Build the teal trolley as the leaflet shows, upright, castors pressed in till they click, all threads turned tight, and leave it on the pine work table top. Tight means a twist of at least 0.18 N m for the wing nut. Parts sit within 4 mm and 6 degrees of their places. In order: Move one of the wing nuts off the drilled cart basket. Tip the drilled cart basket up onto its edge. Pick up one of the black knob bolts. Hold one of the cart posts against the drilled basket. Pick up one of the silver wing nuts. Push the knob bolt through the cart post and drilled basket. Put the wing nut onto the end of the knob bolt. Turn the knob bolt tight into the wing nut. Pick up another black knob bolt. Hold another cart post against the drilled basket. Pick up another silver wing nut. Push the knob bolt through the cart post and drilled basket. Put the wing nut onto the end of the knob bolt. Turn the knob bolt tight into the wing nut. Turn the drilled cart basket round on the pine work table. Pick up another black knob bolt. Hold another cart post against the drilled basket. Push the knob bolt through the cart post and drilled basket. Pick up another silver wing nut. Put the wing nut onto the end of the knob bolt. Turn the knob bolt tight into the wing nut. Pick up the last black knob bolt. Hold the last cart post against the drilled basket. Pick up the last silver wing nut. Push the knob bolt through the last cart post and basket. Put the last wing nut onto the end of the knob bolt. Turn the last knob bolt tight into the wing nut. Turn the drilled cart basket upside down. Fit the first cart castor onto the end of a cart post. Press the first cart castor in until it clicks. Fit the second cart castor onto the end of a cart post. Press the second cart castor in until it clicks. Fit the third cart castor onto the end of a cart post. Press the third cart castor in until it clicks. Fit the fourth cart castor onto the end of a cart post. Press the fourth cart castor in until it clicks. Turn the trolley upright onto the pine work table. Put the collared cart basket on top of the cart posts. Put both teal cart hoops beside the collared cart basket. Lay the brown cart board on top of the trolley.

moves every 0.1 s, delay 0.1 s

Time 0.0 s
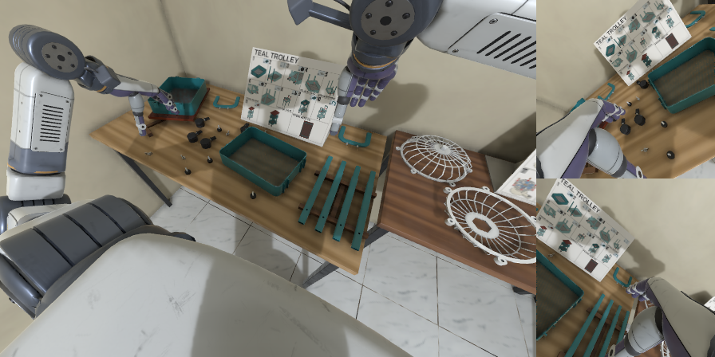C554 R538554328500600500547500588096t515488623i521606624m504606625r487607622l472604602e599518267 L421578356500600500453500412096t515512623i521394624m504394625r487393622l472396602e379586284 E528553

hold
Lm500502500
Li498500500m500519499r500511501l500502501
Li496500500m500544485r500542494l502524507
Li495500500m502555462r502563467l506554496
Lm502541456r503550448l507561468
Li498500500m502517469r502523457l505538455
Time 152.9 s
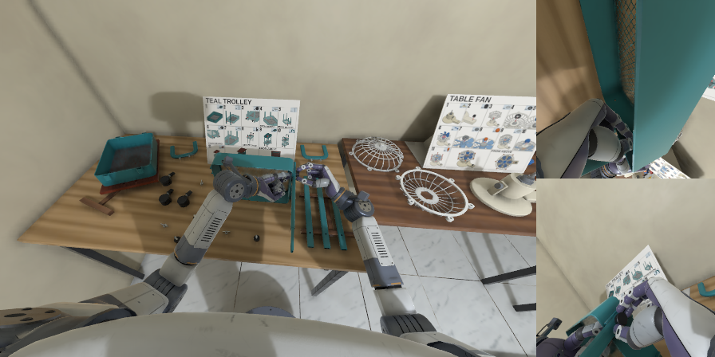C550 R527615350401500511511465593016t515529624i524560625m507560625r490540566l479539559e578633242 L516616348589494546499401489000t517459624i517446625m507455563r490457555l478458550e433632263 E505549

Ri499497499l501500497
Rt500508498i499496499r500500497
Rr500500497l501501497
Rr500500497
R500500500494500501500
R500500500482500502500m500496499r500501497l500500498
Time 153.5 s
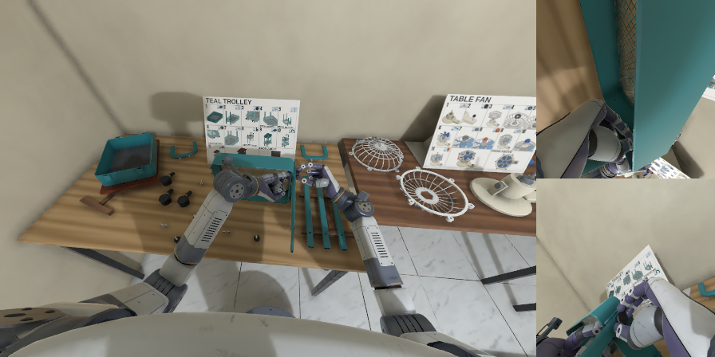C550 R527615350401500511511465593015t515531624i524560625m506561625r490540561l479540555e578633242 L516616348589494546499401489000t517459624i517446625m507455563r490457555l478458550e433632263 E505549

R500500500473500503500
R500500500470499503500e561470509
R499500500470499503500r500501498l500501498e570455519
R499500500470500503500e569442528
R500501500470500504500e554441530 Lt503481492i502518492
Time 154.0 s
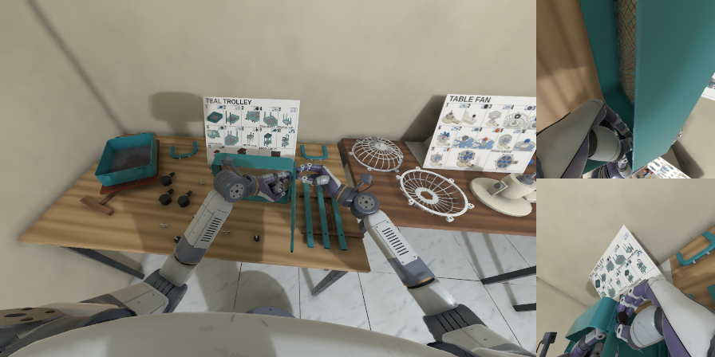C550 R527615350401500511511510599015t514531624i524560625m506561625r490541558l479540553e603621245 L516616348589494546499401489000t518459624i517447625m507455563r490457555l478458550e432632263 E505549

R500501500470500504500t502508498r499501499l500501499 Lt503478490i503521489
R500501500469500503500 Lt504474487i503526486
R500501500463500504500 Lt505471485i503529483
R500500500456500505500 Lt504476489i503523488
R501500500451500505500 Lt504484494i502514494m500499499
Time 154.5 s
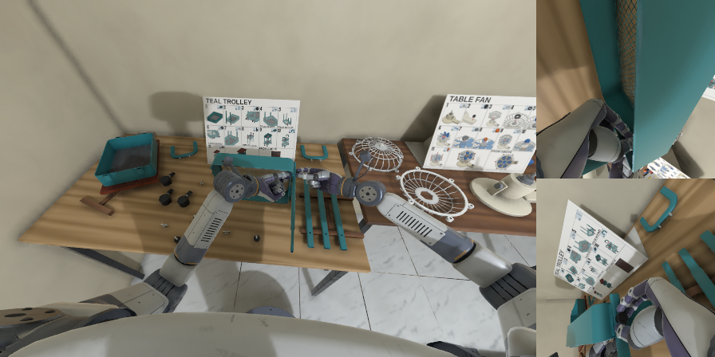C550 R527616350401500511508564576015t514531624i524560625m506561626r490542556l478542551e621598258 L516617348589494546499401489000t517459624i517448625m507455563r490457555l478458550e433632263 E505549

R500500500450499505500
R500500500450499506500t502509498i499496499m500495498r500501500 Lt504480492i503517493
R500500500451500506500t503510498i499495499m500494498 Lt504476489i504520490
R500500500451499506500t503512497m500494497 Lt504472487i505523488m500501501
R500500500451499506500t502510498m500495498 Lt505469484i506526485
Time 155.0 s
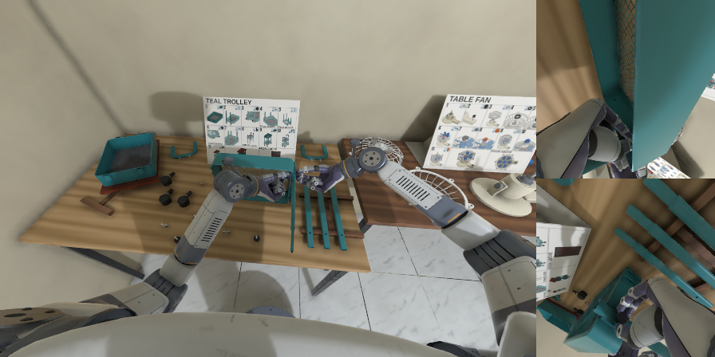C550 R527616350401500512499600495015t514531624i524560625m506561626r490543556l478542551e616592273 L516616348589494546499401489000t517460625i517448625m507454562r490457555l478458550e433632263 E505549

R500500500450499506500t502511497i499495498m500494497 Lt505466482i506529483
R499500500452499506500i499494498e473495528 Lt505465481i507530482
R500500500458499505500
R500500500467499504500t502512497
R500500500481500502500t502510497i499496499m499495498
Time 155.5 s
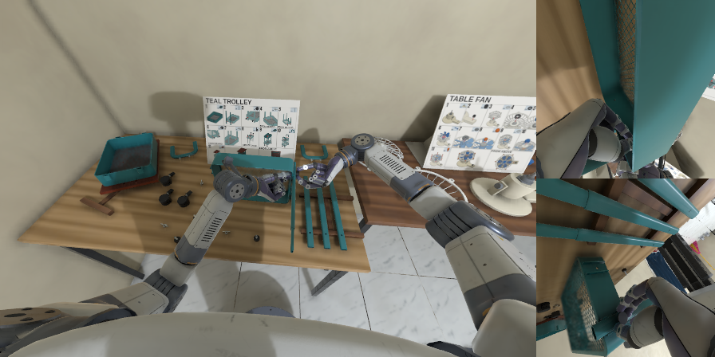C550 R527615350401500511491558419014t515531624i524560625m507561626r490543556l478542551e602590288 L516616348589494546499401489000t517460624i517449625m507455563r490457555l478458550e433632263 E505549

R500500500493500501500t502508498i499497499m499496498
hold
Lt504470485i506525486
Rt502507499 Lt502478490i503518491m500499499
Rt501503499i500498499m500498499 Lt501483493i502513494
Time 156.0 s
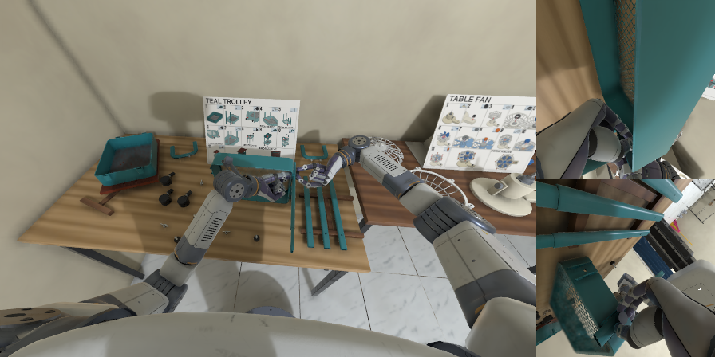C550 R527616350401500511490542410015t515531624i524560625m506561626r490543556l478542551e598590290 L516616348589494546499401489000t517460624i517448625m507455563r490457555l478458550e433632263 E505549

Rt500499500i500501500m500501500
R500500500510500499500t500497500i500503500m500503500 Li502514494
R500500500522500497500t500496500i500505500m500505500
R500500499535500496500t500496500i500507500m500506500r500499502l500500502e525495484
R500500499544500495500t500498500i500505500r500498506l500499503
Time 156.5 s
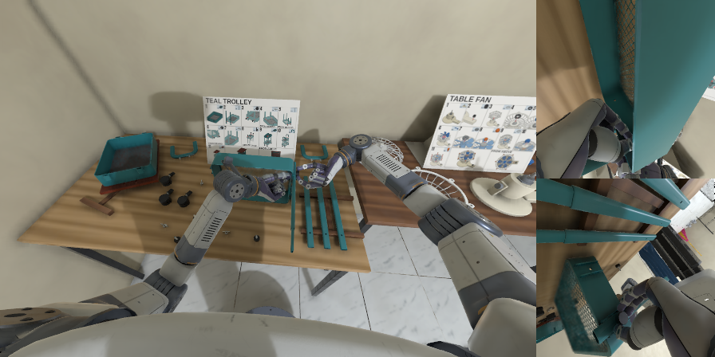C550 R527615350401500511491562422022t514527625i524564625m506565625r490543556l478542551e604589286 L516617348589494546499401489000t516459624i516447625m507454562r490457555l478458550e433632263 E505549

R501500500548500494500r500499505l501497504
R501500500549500494500i499500500l501498505
R500500500550500495500m500499500r500500502l500500503
R500500500549500495500r500500502l500500503
R501499500549501495500r500500502e517506470
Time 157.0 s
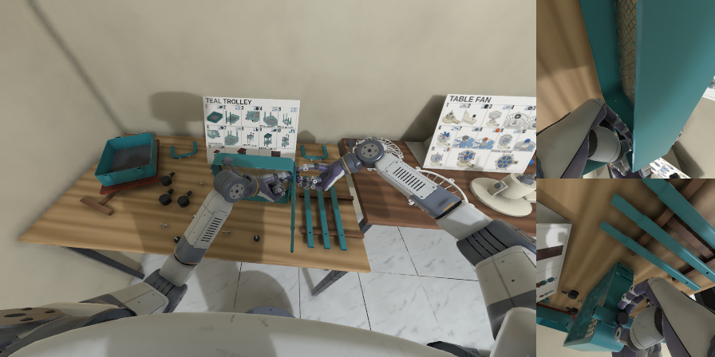C550 R527616350401500510499600492027t514526625i524568625m506568626r490541562l478539557e615590274 L516617348589494545499401489000t516459624i516447625m507454562r490457555l478458550e433632263 E505549

R501500500548501495500r500500502
R500500500549501495500l501500501 Lt503485494i503515493m500501501
R500500500549500495500r500499501
R500501500543501495500r500499501
R500501500534501497500e490526481
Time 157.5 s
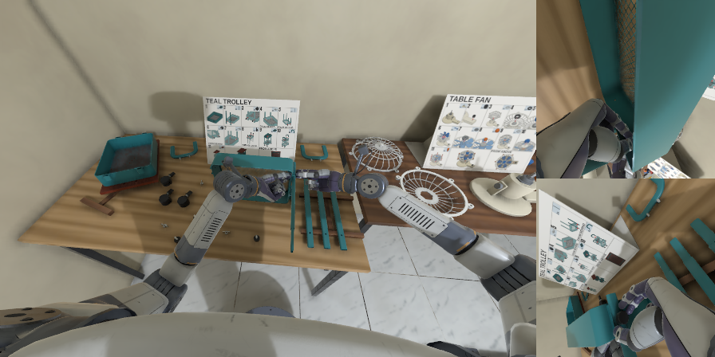C550 R527615350400500510508560580027t514526625i523568625m506567625r490541565l479539559e620599257 L516617348589494545499401489000t516459624i518447625m507455563r490457555l478458550e432632263 E505549

R499501500530500497500r500500501e477541476
R499501501530500497500e458555471
R499501501530500497500e441559470
R500501500530501497500i501500500e428556473
R500502499531501497500e426544482
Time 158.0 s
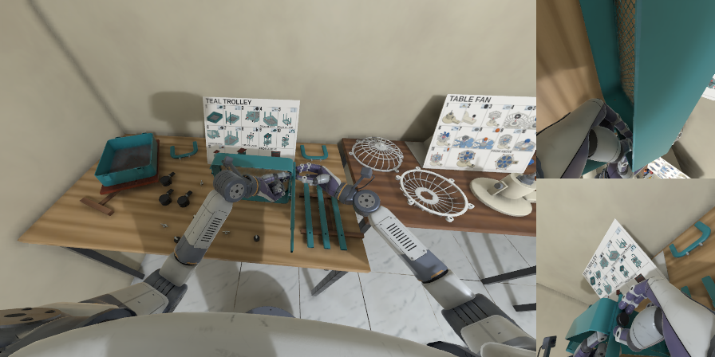C550 R527615350400501510510511599026t514526625i523567625m506567625r490540566l479539559e604620245 L516617348589494545499401489000t516459624i518447625m507455563r490457555l478458550e432632263 E505549

R500502499530500497500
R500501500525500498500 L500500500
R500500500514500499500
hold
hold
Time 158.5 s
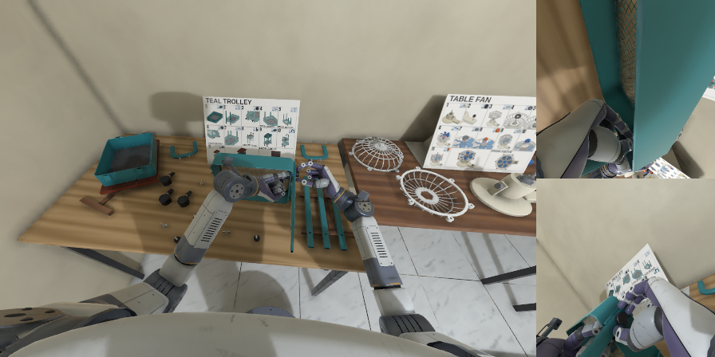C550 R527616350401500511510466593026t514526625i524567625m506567625r490540566l479539559e577633241 L516616347589494546499401489000t516459624i518447625m507455563r490457555l478458550e433632263 E505549

R500500500500500500500
hold
Rt501506500i499496500m500495500
hold
R500500501t500506500i500495500m500495500
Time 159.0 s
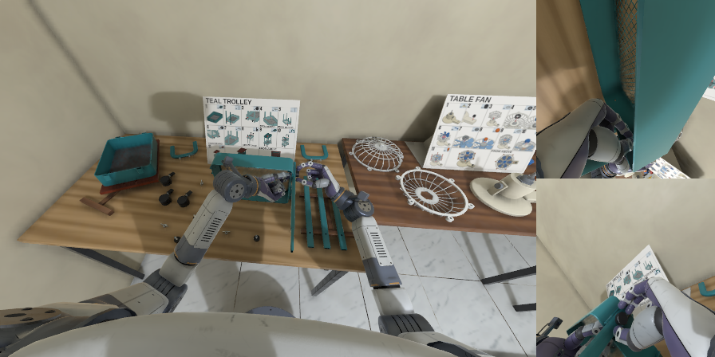C550 R527615350401500511510465593024t515527625i524566625m506566626r490540566l479539559e577633242 L516616347589494546499401489000t516459624i518447625m507455563r490457555l478458550e433632263 E505549

Rt500505500i500495500m500494500
Rt500500499i500495500m500499499
Rt500500499i500497500
Rt501508498i500499499m500497498
Rt501513497i499498499m500495499r500500497l500500498
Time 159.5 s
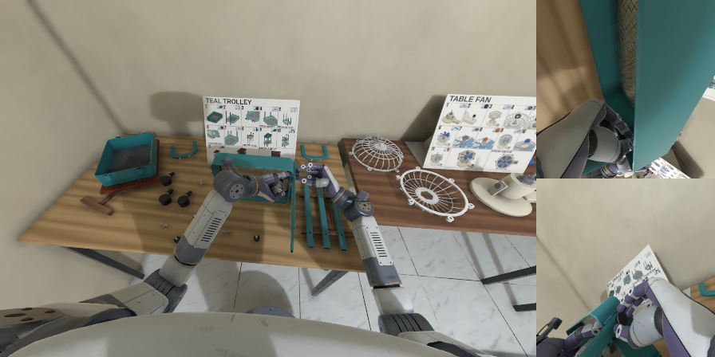C550 R527615350401500511510465593017t515529625i524560626m506562625r490540566l479539559e577633242 L516616348589494546499401489000t516459624i518447625m507455563r490457555l478458550e433632263 E505549

hold
Rt500510498i499496499r500500497l501500497
Rt500509498m500494498r500500497
Rl501501498
R500500500495500500500r500500497l500500498
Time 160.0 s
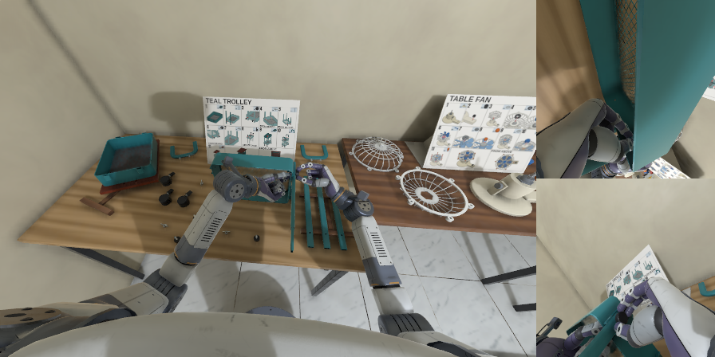C550 R527615350401500511510465593015t515532625i524561626m506562626r490540562l479539556e577633242 L516616348589494546499401489000t516459624i518447625m507455563r490457555l478458550e433632263 E505549

R500500500484500501500
R499500500475500503500t501510497r500501497l500500498e543485498
R499499500471500503500t501511497l500501498e564470507
R499499500469500503500t502511497r500501498l500501498e573455518
R499500500469500504500i499496498r500501498e570443527
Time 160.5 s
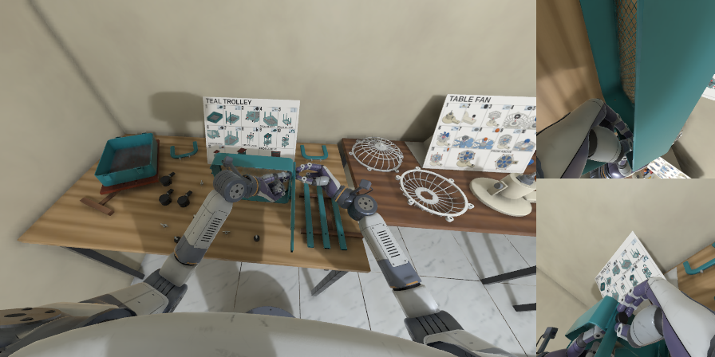C550 R527615350401501511511503599015t514532625i524561625m506562626r490541558l479540553e603621245 L516616348589494546499401489000t517459624i518447625m507455563r490457555l478458550e432632263 E505549

R499501500470500504500l500501499
R500501499470500503500t503512497m500493498l500501499
R500500499470500503500i499495499r499501499
R500500500464500504500m500493497l500501499
R500500501456500505500
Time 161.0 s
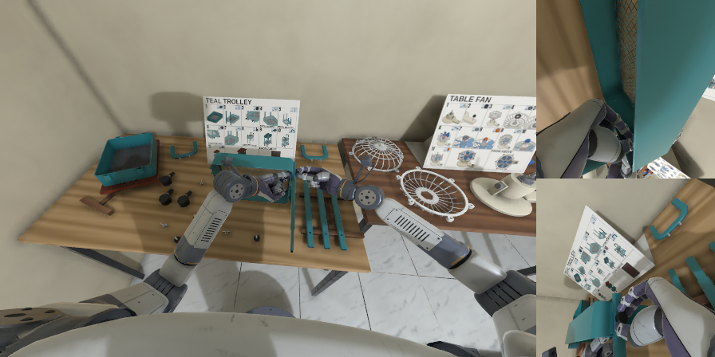C550 R527615350401500511509556582014t515532625i524561625m506562626r490542556l478541551e620599257 L516616347589494546499401489000t517460624i518447625m507455563r490457555l478458550e433632263 E505549

R500500501452500505500
R500500500450500506500
R500500500450500506500e489486532
R500500500451499506500 Lt503481493i502517493
R500500501451499506500 Lt503477490i503520490
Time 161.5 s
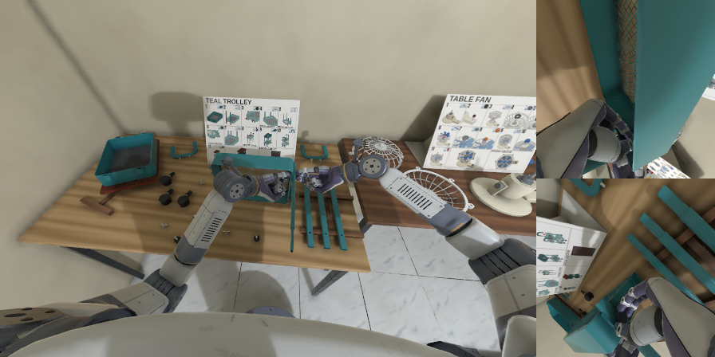C550 R527616350401500512502599515014t515532625i524561625m506561626r490543556l478542551e618593269 L516616348589494546499401489000t517460624i518447625m507455563r490457555l478458550e433632263 E505549

R499500501451499506500 Lt504474488i504523488
R499499500451499505500 Lt504470485i505526486
R499499500451499505500e472495528 Lt504467483i506528484
R499500500458500505500 Lt505465481i507530482
R500500500466500505500
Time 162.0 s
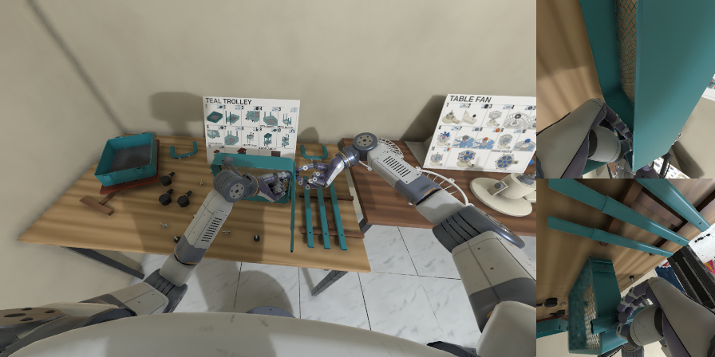C550 R527615350401501511492565424014t515532625i524561625m506561626r490543556l478542551e602590287 L516616348589494546499401489000t517460624i517448625m507455563r490457555l478458550e433632263 E505549

R500500500479500503500
R500500500492500501500 Lt504466481
Rt500509497i500497499m500495498
hold
Rt500509498
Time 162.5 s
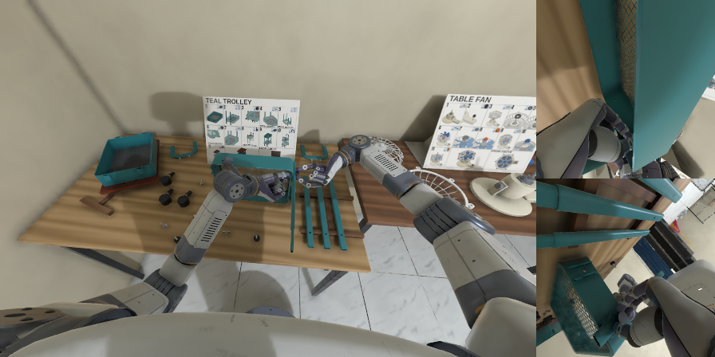C550 R527615350401500511490543410015t515531625i524561625m506561626r490543556l478542551e598590290 L516616348589494546499401489000t517459624i517448625m507455563r490457555l478458550e433632263 E505549

R500500500t500504499i499499499m500498499
R499500500t501500500i499501500m500501500
Rt500498500i500503500m500502500 Lt503470485i506527485
Rt500496500i500505500m500504500 Lt502478491i504520491m500499499
Rt500495500i500506501m500506500r500498502l500499501 Lt501485494i502514494
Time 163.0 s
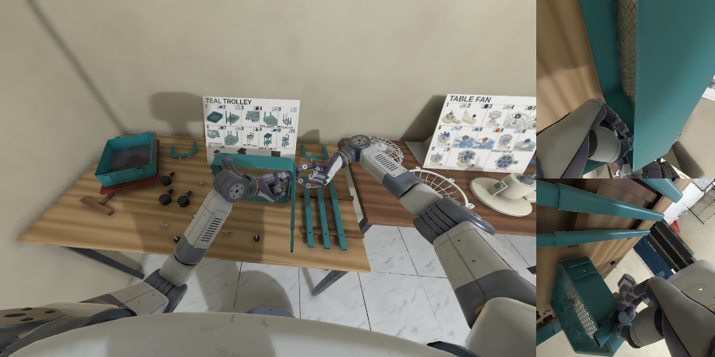C550 R527615350401500511490543410019t515529625i524563625m507563626r490543556l478542551e598591290 L516616348589494546499401489000t516459624i517448625m507455563r490457555l478458550e432632263 E505549

Ri500504501m500504500r500498506l501498505 Li503515494
Rt500499500i500501500m500503500r500500505l500498504
Rr500500503l501498506
R500500500508500499500r500500502e506496498
R500500500520500498500m500499500r500500502l501500504
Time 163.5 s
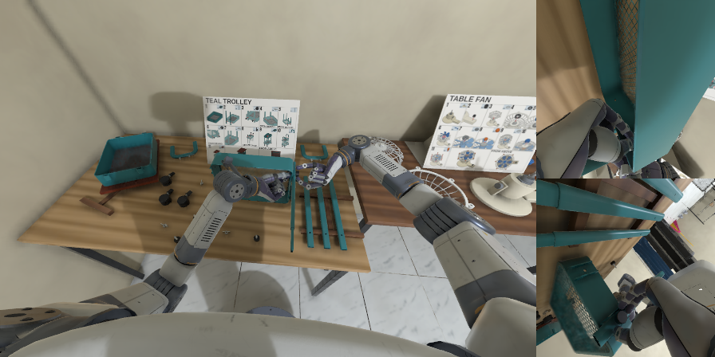C550 R527615350401500511490543410027t515526625i524567625m507568626r490541561l478540556e598591290 L516616347589494546499401489000t516459624i519447625m507454562r490457555l478458550e432632263 E505549

R500500500533500496500r500500502
R500500500543500495500r500500502l500500501
R500500500548500495500r500500502
R501500500548500495500m500501500e528500472 Lt503485495i500516493m500501501
R501500500548500494500r500499501
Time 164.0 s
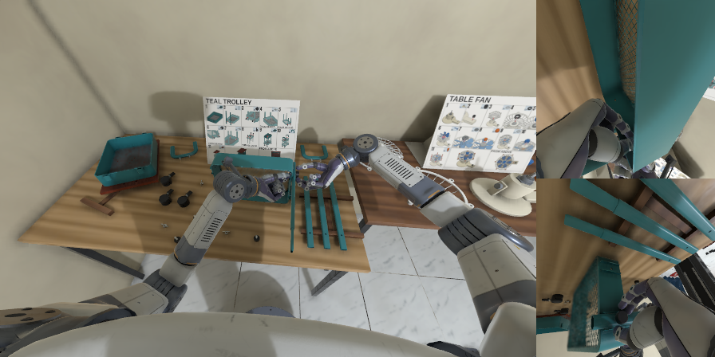C550 R527616350401500511496593463026t515526625i524567625m507567625r490541565l478539559e613590278 L516617347589494545499401489000t516459624i519447625m507454562r490457555l478458550e432632262 E505549

R501500500549500494500r500499501
R500499500549501495500
R501500500548501495500
R501500500548500495500
R500501500548500495500e504515474
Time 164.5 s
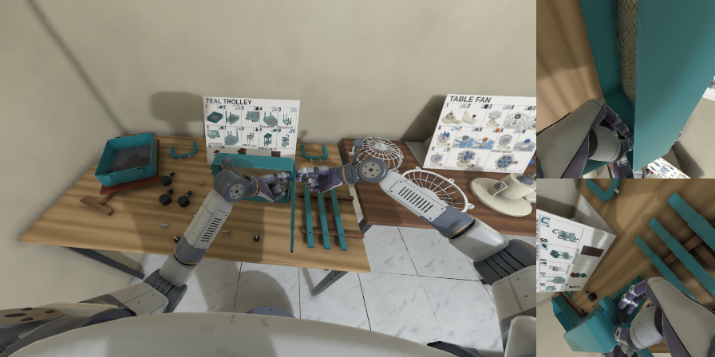C550 R527615350401500510505590544026t515526625i524567625m507567625r490540566l478539559e620594265 L516617348589494545499401489000t516459624i516447625m507455563r490457555l478458550e432632263 E505549

R500501499543501496500
R500500500535501497500 Lt503484493
R499501500531500497500e481536478 Lt504481491i504519491
R499501501530500497500e463554472 Lt503481492
R499501500530500497500e445562469
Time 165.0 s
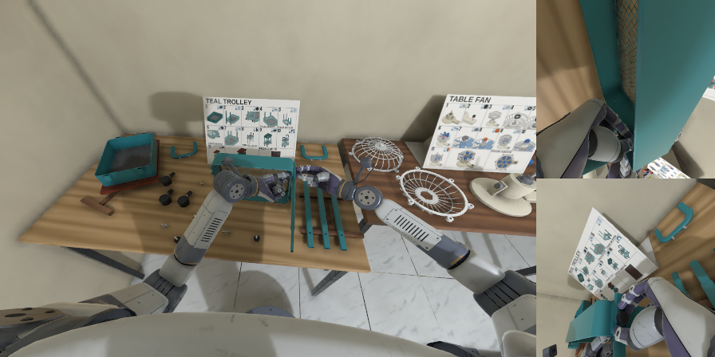C550 R527615350400501510509535593026t515526625i524567625m507567625r490540566l478539559e617605253 L516617348589494546499401489000t516459624i516447625m507455563r490457555l478458550e432632262 E505549

R500501500530501497500e429559471
R500502500530501498500t500500499e424548479
R500502499530500498500
R499501499527500498500
R500500500515500499500 Li503517492
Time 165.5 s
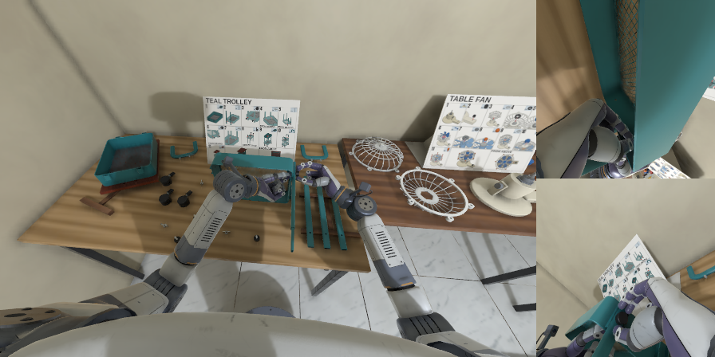C550 R527615350401500511510479597026t515526624i524567625m507567625r490540566l478539559e584631241 L516616348589494546499401489000t516460624i516447625m507455563r490457555l478458550e433632263 E505549

Lt503484494i503514494
R500500500
Li500516493
hold
hold
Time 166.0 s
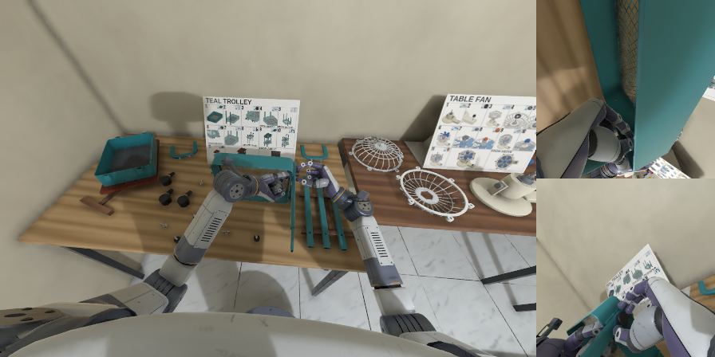C550 R527615350401500511510467594026t515526624i524567625m507567625r490540566l478539559e578633242 L516616347589494546499401489000t516459624i519447625m507455563r490457555l478458550e432632263 E505549

hold
Rt500501500i500498500m500498500
Rt500504500i500496500m500495500
Ri500495500
Ri500495500m500495500
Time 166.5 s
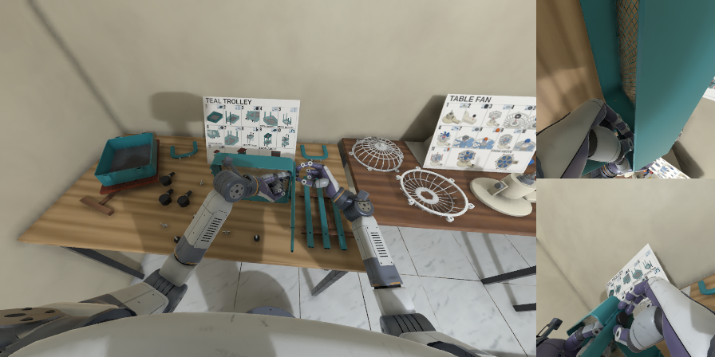C550 R527615350401500511510467594021t515528624i524564625m507564625r490540566l478539559e578633242 L516616347589494546499401489000t516459624i518447625m507455563r490457555l478458550e433632263 E505549

Rt500503500i500495500m500495500
Rt500498500i500495500m499500500
Ri500495500m500501499
R499500500t500502500i500499500m500498499
Rt500507499i499498499m500495499r500500499l501500499
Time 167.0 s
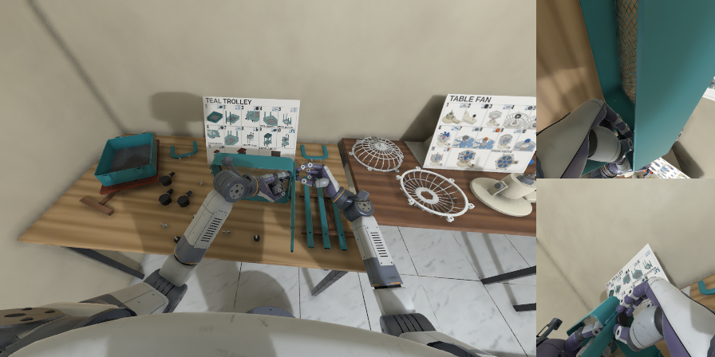C550 R527615350401500511510467594018t515528624i524559626m506562625r490540566l478539559e578633242 L516616347589494546499401489000t516459624i518447625m507455563r490457555l478458550e433632263 E505549

Rr500500497l501500497
Ri499497499
Rt500507498m500495498r500500497l501500497
Rr500500497l501501498
Rl501501498
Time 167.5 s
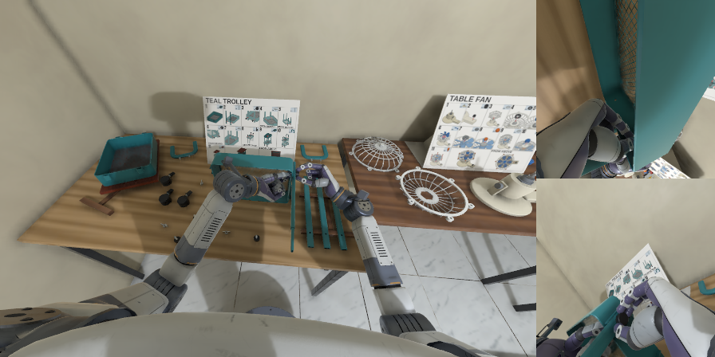C550 R527615350401500511510467594015t515530624i524559625m506561625r490540561l479540555e578633242 L516616347589494546499401489000t516459624i518447625m507455563r490457555l478458550e432632263 E505549

Rr500500497l500500498
R500500500491500500500t500507498i499496498l500500498
R500500500479500502500r500501497l500500498
R500500500473500503500t500508498l500501498e554478502
R499500500471500503500t501508498m499494498e569462513
R499501500470500503500t502509498r500501499l500501499
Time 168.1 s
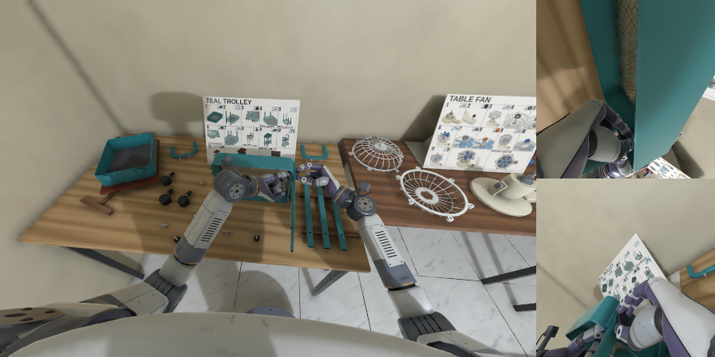C550 R527615350401500511511492599015t514530624i523558625m507561625r490541558l479540552e591628242 L516616348589494546499401489000t517460624i518447625m507455563r490457555l478458550e433632263 E505549

R499501499470500503500t503510498r500501499l500501499e561443528
R499500499470500503500
R500501499469500504500m500493497r500501499 Lt503482493i501517492
R500501500467500504500t501508498m500494497e514472519 Lt503484494i501515493
R500500500461500504500t501506499i500497500m500494498r499501499 Li499516493
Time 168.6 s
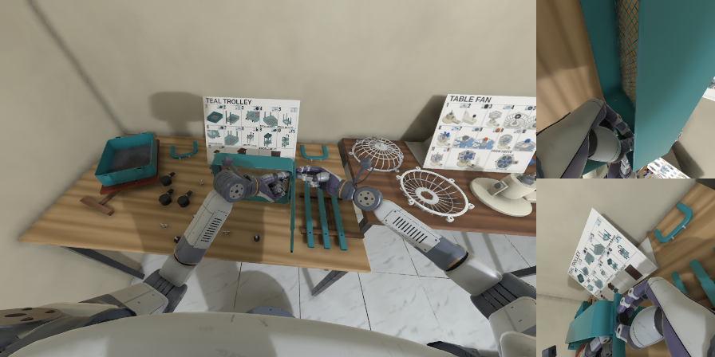C550 R527615350401500511510546589014t515531624i523559625m506561625r490542557l478541551e619603254 L516617347589494546499401489000t517460624i520447625m507455563r490457555l478458550e432632262 E505549

R501500500454500505500 Lt502482493i498518492
R501500500451500505500t500507498i499496499 Lt503483493i503514494
R500500500450499505500i499497499 Lt503479491i503517492
R500500500451499506500 Lt502483493i501514493
R500499500452499506500t501508498m500494497r500501500e484489531 Lt502481493i501517492
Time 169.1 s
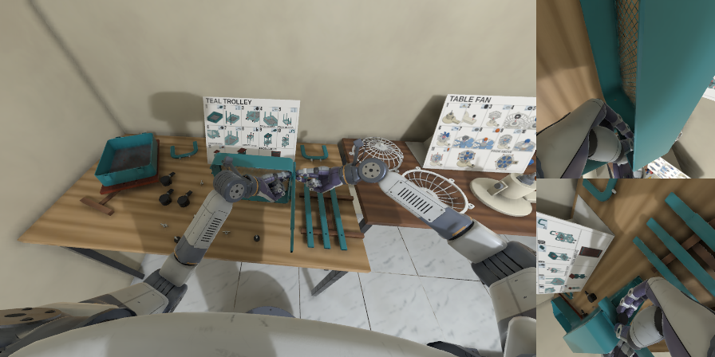C550 R527616350401500511503597525015t515530624i524558625m506561626r489542556l478541551e618594268 L516616347589494546499401489000t518460624i519448625m507455563r490457555l478458550e433632263 E505549

R500499500452499505500t501507498 Lt502483493i501515493
R500499500452499505500 Lt502479491i503516492
R500499500451499506500 Lt503475489i504520490
R500499499454499506500e473496526 Lt502473487i501525486
R500500499460500504500 Lt503470485i502528484
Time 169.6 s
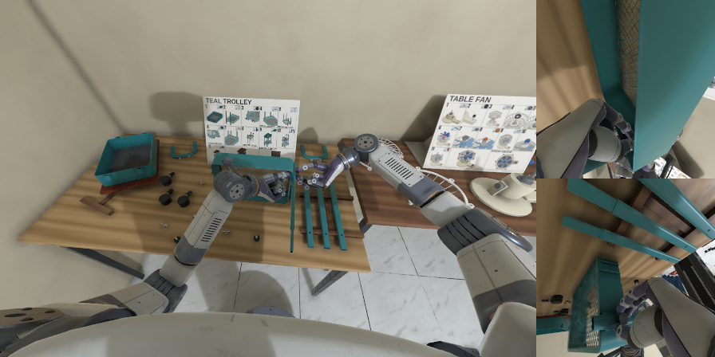C550 R527616350401500511492572431015t515530624i524559625m506561625r490543556l478541551e604589286 L516616347589494546499401489000t518460624i519448625m507455563r490457555l478458550e433632262 E505549

R500499500470500503500 Lt503474488i504524488
R500499500485500502500 Lt504470485i505527485
Lt504467483i506529483
Lt505465481i507531481
R500499500500500501500t502509498m500493497
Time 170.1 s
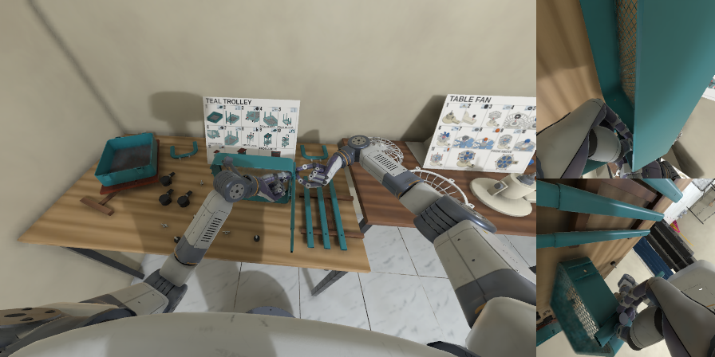C550 R527616350401500511490543410015t514530624i524558625m506561625r490543556l478541551e598590290 L516617347589494546499401489000t517460624i517448625m507455563r490457555l478458550e433632262 E505549

Rt502510498i499496499 Lt504466481
R500499500500500500500m499492496
Rt501507498i499497499m499494498
Rt500502499i500499499m500498499
R500500499503500500500t500498500i500501500m501501500
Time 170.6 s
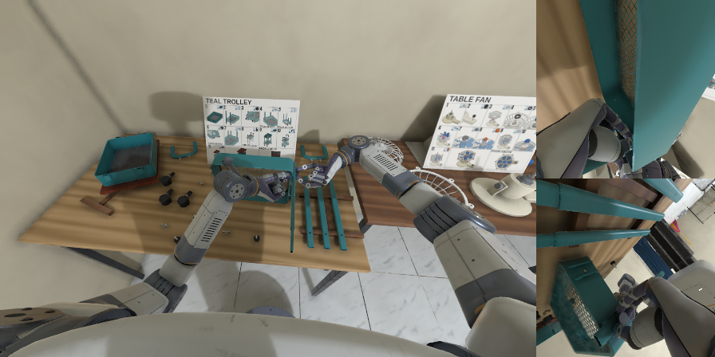C550 R527616350401500511490543410015t515530624i524559626m506561625r490543556l478541551e598590290 L516616348589494546499401489000t517459624i517448625m507455563r490457555l478458550e432632263 E505549

R500500499513500499500t500496500i500503500m501504500
R500500500526500497500t500495500i500505500m500505500
R500500500538500495500 Lt503470485i506528484
R500500500545500495500t500500499m500503500e530497476 Lt501477490i504521490m500499499
R501501500548500495500t500502500 Lt501485494i503514494
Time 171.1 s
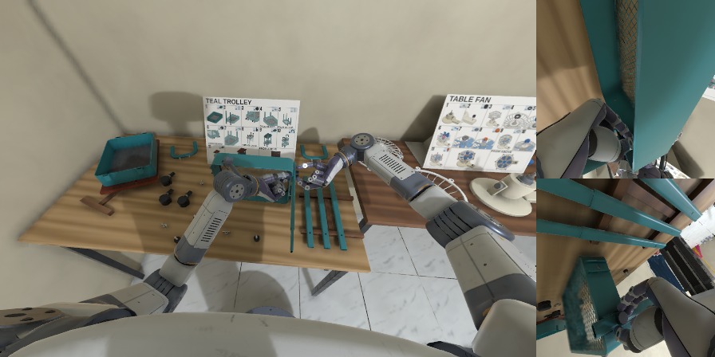C550 R527616350401500511493572431024t515525624i524563625m507565625r490543556l478541551e605589285 L516617348589494546499401489000t517459624i517448625m507455563r490457555l478458550e432632263 E505549

R501501500549501494500i500501500m500503501
R500500500549501494500i500503500m500501500r500500503l501498503 Li502515493
R500500499549500494500r500498506l501498505 Li500516493
R501500500549500495500t500499500r500499504l500499504
R501500500549501495500r500498505l500500502e512510471
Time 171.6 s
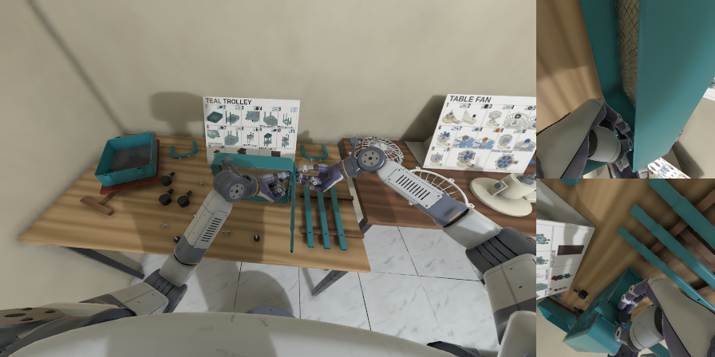C550 R527615350401500510502599516025t515527624i524567625m507568625r490542559l479540554e618591270 L516616347589494545499401489000t516459624i518447625m507454562r490457555l478458550e432632263 E505549

R500501500549501495500l500500502
R500501499547501495500r500498503
R500500500541501496500r500500502
R499500500534500497500r500500502l501500502e486530480
R499501501529500497500e470547474
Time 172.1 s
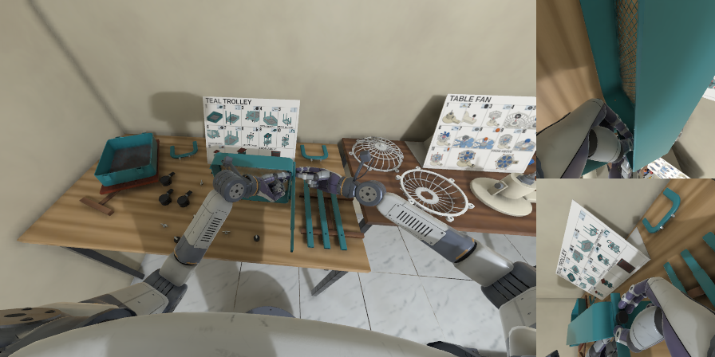C550 R527615350401500510509545589026t515526624i524567625m507567625r490540565l478539557e619603254 L516616348589494546499401489000t516459624i516447625m507454562r490457555l478458550e432632263 E505549

R499502501529500497500i499500500e452559469
R499502500530500497500l500500501e435561469
R500502499531501497500e423555474
R500502499530501497500e427539485
R500502500530500497500
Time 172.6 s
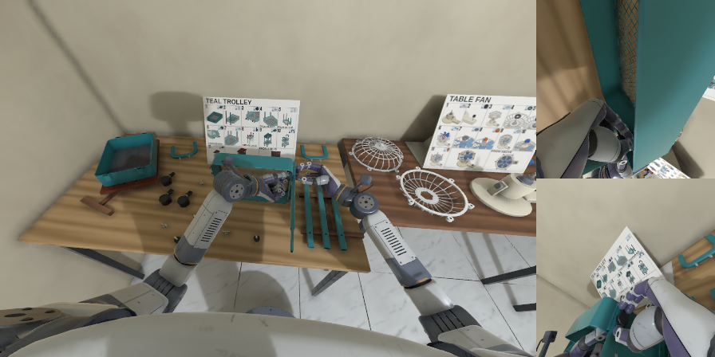C550 R527615350401501511511495599026t515526624i523567625m507567625r490540566l479539559e593627242 L516617348589494546499401489000t516459624i517447625m507454562r490457555l478458550e432632263 E505549

R500501500523500498500i501500500
hold
hold
hold
Ri500499500m500499500
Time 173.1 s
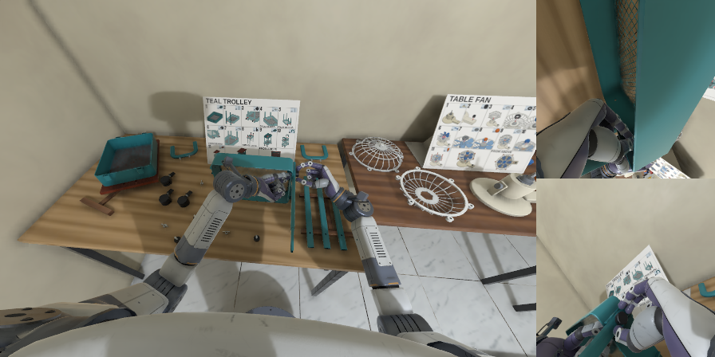C550 R527616350401500511511465593026t515526624i524567625m507567625r490540566l478539559e576634242 L516617348589494546499401489000t516459624i517447625m507454562r490457555l478458550e433632262 E505549

Rt500504500i500495500m500495500
hold
Rt500504500i500495500m500495500
Rt500504500i500495500m500495500
Rt500499500i500495500m500495500
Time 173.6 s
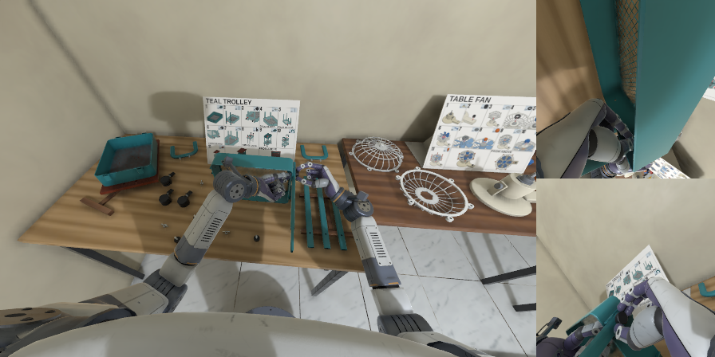C550 R527616350401500511510465593018t515529624i524562625m507563625r490540566l478539559e577633242 L516617348589494546499401489000t516459624i517447625m507454562r490457555l478458550e433632262 E505549

Rt500501500i499499500m499499500
Rt501507498i499498499m499498498r500500499l501500499
Rt501512497i499497498m499497498r500500497l501500497
Rt501512497i499496498m500496498
Ri499494498m500495498r500500497l501500497
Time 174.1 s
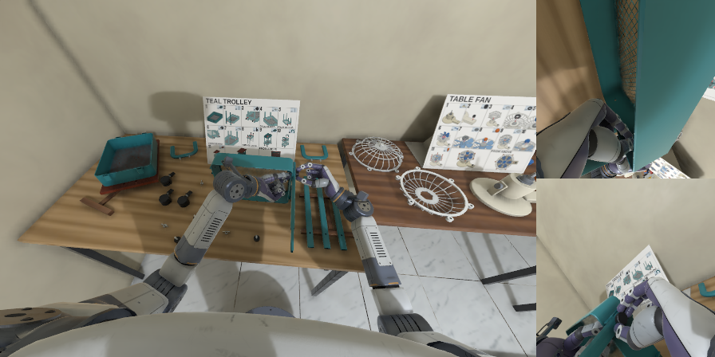C550 R527616350401500511510465593015t515530624i524561625m506561625r490540565l479539558e577633242 L516617348589494546499401489000t516459624i517447625m507454562r490457555l478458550e433632262 E505549

Rr500500497l501500498
Rl500500498
R500500500493500501500r500500497l500500498
R500500500481500502500
R500500500473500503500r500501497l500501498e553481501
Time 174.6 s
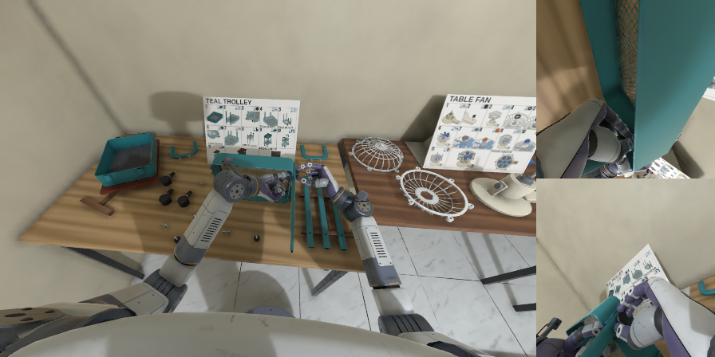C550 R527616350401500511511469594015t515531624i524560625m506561625r490540561l479540554e578633241 L516617347589494546499401489000t516459624i517447625m507454562r490457555l478458550e433632262 E505549

R500499500470500504500e571466510
R499500500470500504500e573452521
R499500500471500503500r500501498l500501499e565442528 Lt500483493i503517492m500501501
R500500499471500503500 Lt500481492i503519491
R500501499470500503500 Li503519491
